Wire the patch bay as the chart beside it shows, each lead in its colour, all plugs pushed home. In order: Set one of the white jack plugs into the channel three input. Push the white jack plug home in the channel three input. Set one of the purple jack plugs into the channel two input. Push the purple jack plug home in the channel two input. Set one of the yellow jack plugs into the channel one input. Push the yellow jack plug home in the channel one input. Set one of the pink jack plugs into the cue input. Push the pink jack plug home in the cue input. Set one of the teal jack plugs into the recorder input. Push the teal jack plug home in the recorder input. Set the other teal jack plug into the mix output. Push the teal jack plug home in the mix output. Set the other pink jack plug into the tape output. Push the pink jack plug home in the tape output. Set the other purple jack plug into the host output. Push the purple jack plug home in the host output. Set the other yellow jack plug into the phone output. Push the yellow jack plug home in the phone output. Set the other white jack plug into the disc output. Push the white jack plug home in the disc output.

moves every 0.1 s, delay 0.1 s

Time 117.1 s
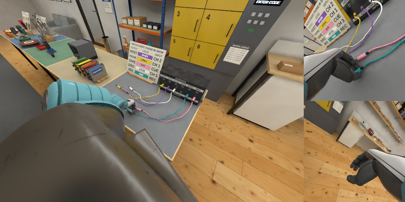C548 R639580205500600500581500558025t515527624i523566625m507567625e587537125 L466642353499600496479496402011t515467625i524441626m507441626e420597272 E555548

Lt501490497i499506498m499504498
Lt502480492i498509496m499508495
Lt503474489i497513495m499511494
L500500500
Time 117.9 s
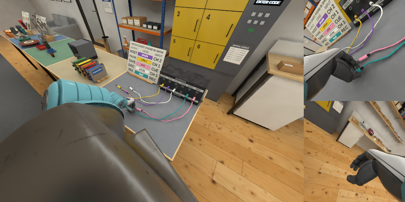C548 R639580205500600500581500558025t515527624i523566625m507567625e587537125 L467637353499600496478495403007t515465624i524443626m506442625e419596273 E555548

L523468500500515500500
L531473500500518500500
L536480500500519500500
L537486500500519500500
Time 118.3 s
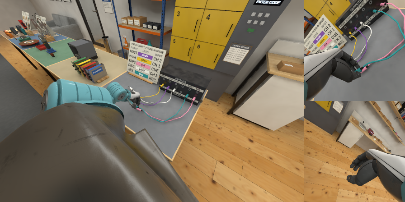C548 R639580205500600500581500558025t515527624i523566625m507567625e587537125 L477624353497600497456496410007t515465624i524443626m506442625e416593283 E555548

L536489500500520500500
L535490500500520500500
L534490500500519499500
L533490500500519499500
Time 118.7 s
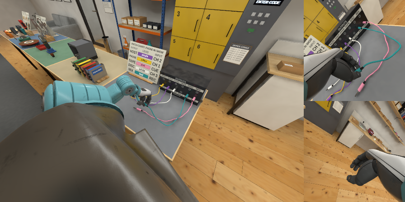C548 R639580205500600500581500558025t515527624i523566625m507567625e587537125 L491620353496600498434496425007t515465624i524443626m506442625e418592299 E555548

L533490500500519499500
L533491500501519500500
L532491500501519499500
L531490500500519499500
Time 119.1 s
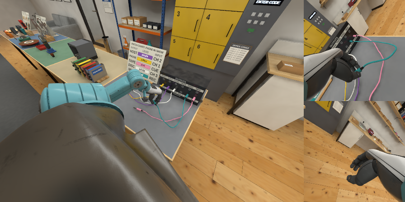C548 R639580205500600500581500558025t515527624i523566625m507567625e587537125 L507616353496600501414497450007t515465624i524443626m506442625e423589314 E555548

L531490500500519499500
L532491500500519499500
L532491500500520499500
L532491500500520499500
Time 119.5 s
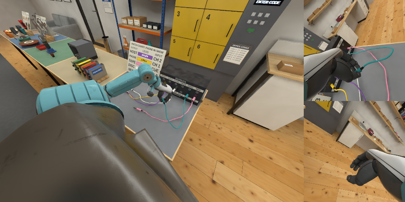C548 R639580205500600500581500558025t515527624i523566625m507567625e587537125 L521612353497600502403497476007t515465624i524443626m506442625e431585328 E555548

L533492500500519499500
L533493500500519499500
L534495500501519499500
L535496500501519499500
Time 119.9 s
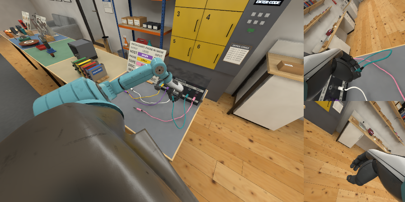C548 R639580205500600500581500558025t515527624i523566625m507567625e587537125 L535608354498600503400498505007t515465624i524443626m506442625e445582337 E555548

L537498500500519499500
L538500501500519499500
L539503503500519499500
L539505506500519499500
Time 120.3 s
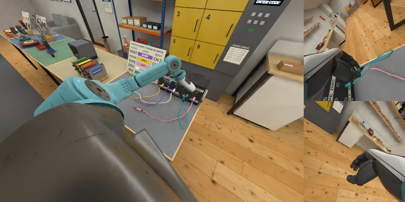C548 R639580205500600500581500558025t515527624i523566625m507567625e587537125 L551608354500600503406499534007t515465624i524443626m506442625e463582341 E555548

L535510511500517499500
L529514515501515499500
L520516515501510499500t502475490i497514494
L513513513501505499500
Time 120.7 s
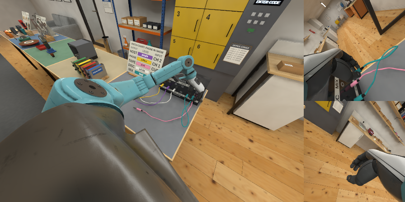C548 R639580205500600500581500558025t515527624i523566625m507567625e587537125 L565613359501600503417499555007t515465624i524443626m506442625e483579342 E555548

L506508508
hold
hold
hold
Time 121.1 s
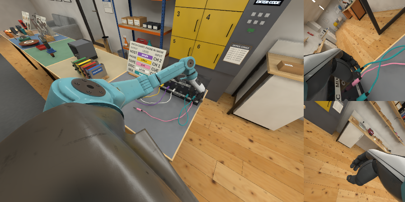C548 R639580205500600500581500558025t515527624i523566625m507567625e587537125 L567616362502600503418500558007t515465624i525444626m506442625e489577341 E555548

hold
hold
L501498502499499501500
L503497503498497501500
L504497504498496501500
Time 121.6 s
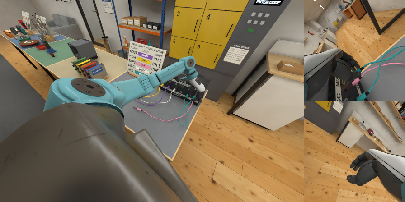C548 R639580205500600500581500558025t515527624i523566625m507567625e587537125 L568615362501600503418500557007t515465624i525444626m506442625e489577341 E555548

L503499504
L503499504
L503500504
L504500505
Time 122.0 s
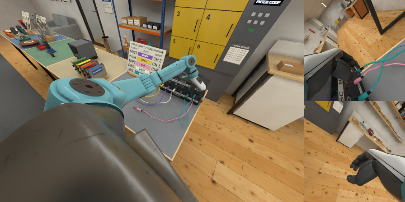C548 R639580205500600500581500558025t515527624i523566625m507567625e587537125 L569615364501600501416500554007t515465624i525444626m506442625e491575341 E555548

L504500505
L503499504
hold
hold
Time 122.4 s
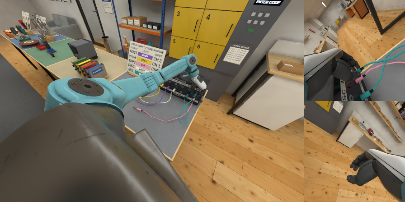C548 R639580205500600500581500558025t515527624i523566625m507567625e587537125 L570615366501600501416500554007t515465624i525444626m506442625e494573341 E555548

hold
L501499502
L502499503
L503499504t504475490i496514494m500512494
L504500505
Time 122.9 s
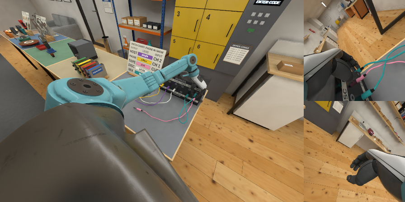C548 R639580205500600500581500558025t515527624i523566625m507567625e587537125 L571614366501600501416500554007t515465624i525444626m506442625e495573341 E555548

L505500507
L505499508500500500500
hold
hold
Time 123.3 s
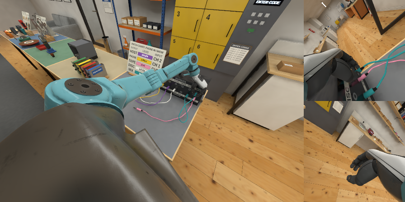C548 R639580205500600500581500558025t515527624i523566625m507567625e587537125 L572614368500600500416500554007t516465624i523444626m507442625e498570341 E555548

L501500503
hold
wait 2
L500499501t502477491i498513495m499510495
L499500500t501489497i499506498m499505498
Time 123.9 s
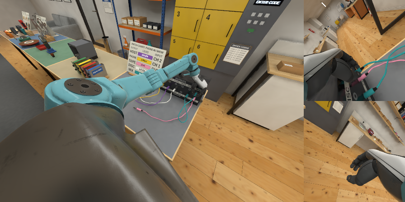C548 R639580205500600500581500558025t515527624i523566625m507567625e587537125 L572614369500600501416500555007t516465624i523444626m507442625e499570341 E555548

L499500500t500501500i499500500m500499500
Li499499500
Lt500501500i500498500m500498500
Lt500502500i500498500m500498500
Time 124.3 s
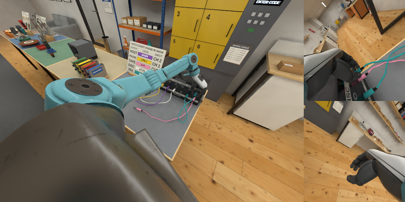C548 R639580205500600500581500558025t515527624i523566625m507567625e587537125 L572614368500600501416500554011t515467624i523442626m507441626e498570341 E555548

Lt501504500i500496500m500496500
Lt500505500i500494500m500496500
Lt500502500i500496500
hold
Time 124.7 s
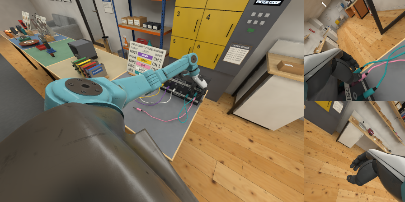C548 R639580205500600500581500558025t515527624i523566625m507567625e587537125 L572614368500600501416500554020t516471624i524437626m507437626e498570341 E555548

hold
Lm499500500
hold
L500500499500501500500
L498501497503506499500
L495502495507511497500
L493502494509513497500
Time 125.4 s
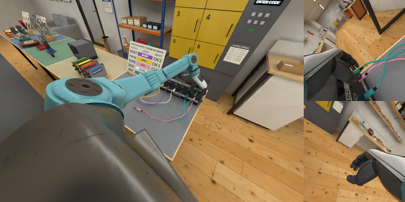C548 R639580205500600500581500558025t515527624i523566625m507567625e587537125 L571614368502600504419499559020t515471624i524436626m506436626e497571341 E555548

L493502494509513497500
L494503494508513497500
L494503494508513497500
L494502494508514497500
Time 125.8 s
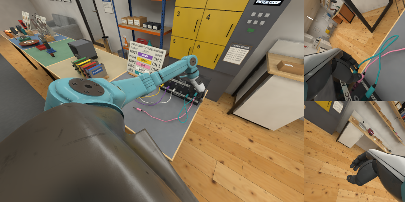C548 R639580205500600500581500558025t515527624i523566625m507567625e587537125 L569615365508598516432494573020t515471624i524436626m506436626e492574342 E555548

L494502494508514497500t500497500i500503500m500503500
L494502494508513497500t500495499i500505499m500503499
L494503494508512497500t500498500i500502500
L496502497505508498500t500499500i500501500m500501500
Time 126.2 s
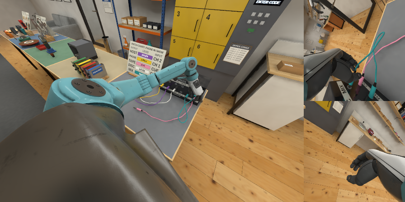C548 R639580205500600500581500558025t515527624i523566625m507567625e587537125 L567616363516595525446487583016t516469624i524438626m506438626e487577342 E555548

hold
Li500500499
L500500500t500498500i500505499m500503500
Lt500495500i500506500m500505500
Li500505500m500505500
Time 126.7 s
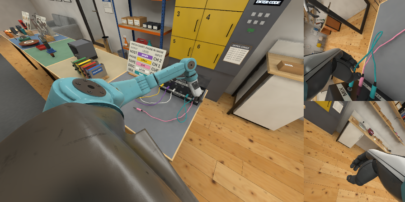C548 R639580205500600500581500558025t515527624i523566625m507567625e587537125 L566617363520594528452484586013t516468624i524440625m506439626e486577342 E555548

Lt499495500i500506500m500505500
Lt499496500i500507499m500506499
Lt500496500i500507499m500501499
Lt500495500i499508499
